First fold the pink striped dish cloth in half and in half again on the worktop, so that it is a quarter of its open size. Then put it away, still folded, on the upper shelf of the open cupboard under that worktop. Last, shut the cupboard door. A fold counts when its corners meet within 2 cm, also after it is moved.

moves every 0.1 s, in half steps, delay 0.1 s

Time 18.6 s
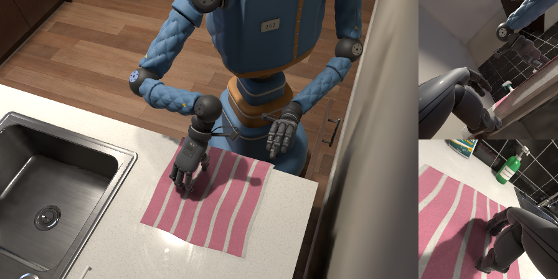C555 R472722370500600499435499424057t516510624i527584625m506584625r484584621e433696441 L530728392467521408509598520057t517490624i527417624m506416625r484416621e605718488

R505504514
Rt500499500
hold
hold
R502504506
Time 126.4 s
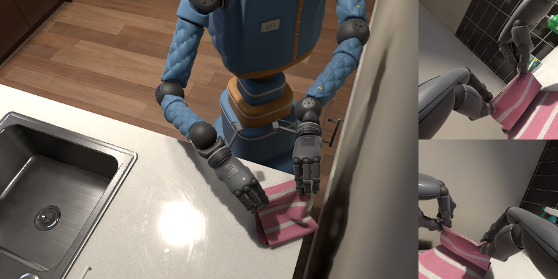C555 R516698337551577462528443423000t515535624i524548624m506548625r487548620e451707436 L542698345500565424522574563000t515464625i524450625m506449625r487452621e593677462

R503410488504498499500 L507412492498500501500
R500410500506496495500 L504410505494494502500
R494410509510494490500 L499412516490490503500
R490412520514494485500 L496416525482484503500e506468495
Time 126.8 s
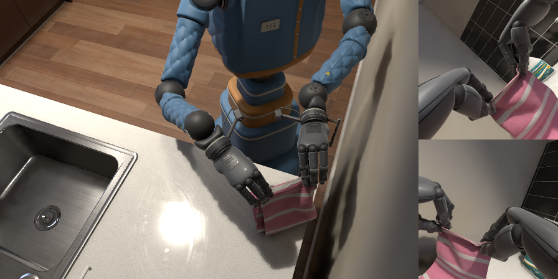C555 R517680336556576467528446421000t515535624i524548624m506548625r487548620e453698429 L543680345502562421519577561000t515464625i524450625m506449625r487452621e595668460

R488414531516496481500 L492420533478480504500e500470497
R488418537516496481500 L490424540476478505500e493482498
R487422540516494481500 L488430541476480505500e487490500
R490428543514494479500 L490434540477480502500e483490500
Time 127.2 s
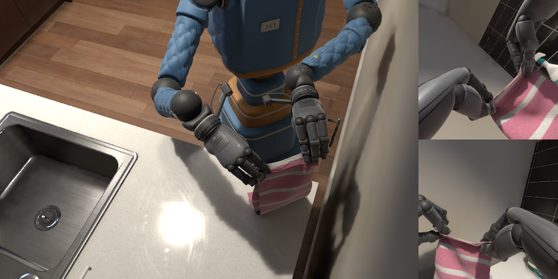C555 R515665342565572476524450417000t515535624i524548624m506548625r487548620e451694427 L541666351512550414509586551000t515464625i524450625m506449625r487452621e596664459

R489432546513496480500 L491438542478482501500
R490444550514498485500 L491448544481484502500
R492452553513502488500e494496502 L491456544484488502500
R493468558511506492500 L491472544486492501500
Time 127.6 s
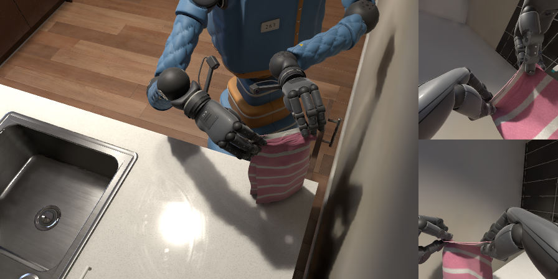C555 R512651354575564484518457412000t515535624i524548624m506548625r487548620e448691427 L539653361523536409501593537000t515464625i524450625m506449625r487452621e593662459

R495484564510508497500 L492486543488496501500
R495494566510512500500 L491494542490498500500
R493494568511514502500 L491496542492500499500
R494496569513512500500 L492498543492500499500e510504500
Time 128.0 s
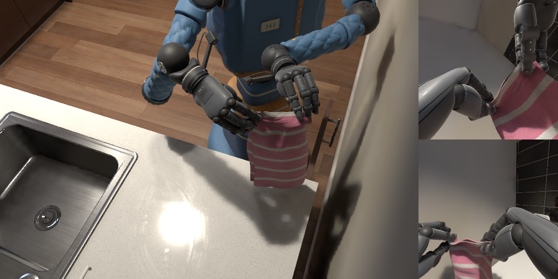C555 R511649365575564483511463408000t515535624i524548624m506548625r487548620e444692430 L537651368524529407500595530000t515464625i524450625m506449625r487452621e594663459

R494496569513512500500 L495498544491500502500e507502500
R496496568511512502500 L492498543491500502500
R495494566511512502500 L491500542493500500500
R495498566511512502500 L493498540492498499500
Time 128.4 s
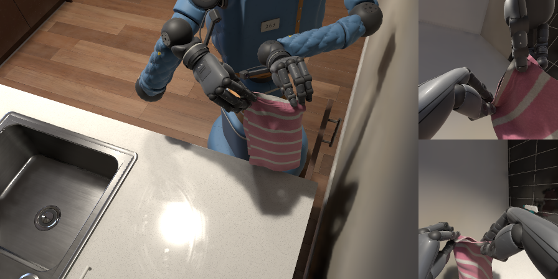C555 R509649381573566481500472404000t515535624i524548624m506548625r487548620e438691434 L535651378524523406500597523000t515464625i524450625m506449625r487452621e597665459

R494498565511512502500 L494500539492498499500e501520502
R496502555510510500500 L496506535493500500500
R497508542507508500500 L498510527494500502500
R498516527506506501500 L499516518
